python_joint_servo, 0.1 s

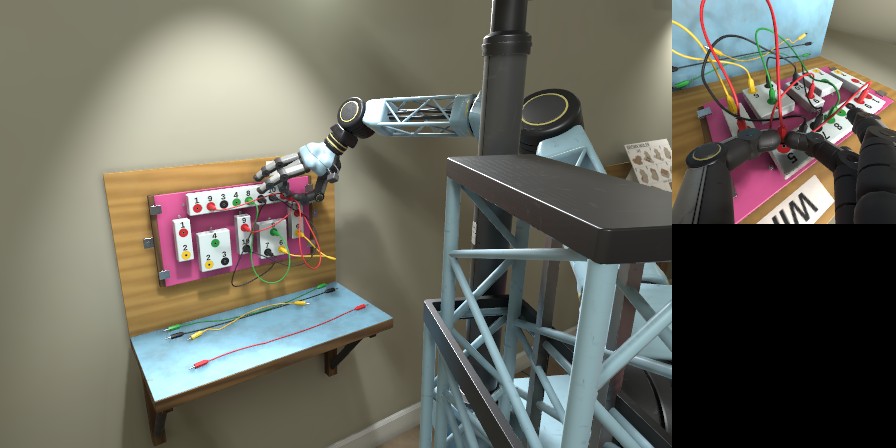R joints -75 54 69 67 -21 53 -75, -368 804 1061, -66 15 -74, -73 -38 57, 4, tips 0 -17 159, 30 91 178, 0 10 162, -30 91 177. Torso joints 336. Base. Camera -343 -390 1342, 8 95 -29, 100 -9 -1
arm.servo_j([-1.316, 0.943, 1.197, 1.167, -0.371, 0.930, -1.302])
arm.gripper.move(0.004)
arm.move_thumb(0.000, -0.017, 0.159)
arm.move_index(0.030, 0.091, 0.178)
arm.move_middle(0.000, 0.010, 0.162)
arm.move_ring(-0.030, 0.091, 0.177)
torso.move(0.336)
base.move(0.000, 0.000, 0.000)

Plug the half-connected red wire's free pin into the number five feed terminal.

arm.servo_j([-1.325, 0.947, 1.193, 1.153, -0.373, 0.936, -1.303])
arm.gripper.move(0.000)
arm.move_thumb(0.000, -0.006, 0.153)
arm.move_index(0.030, 0.093, 0.177)
arm.move_middle(0.000, -0.005, 0.153)
arm.move_ring(-0.030, 0.093, 0.177)
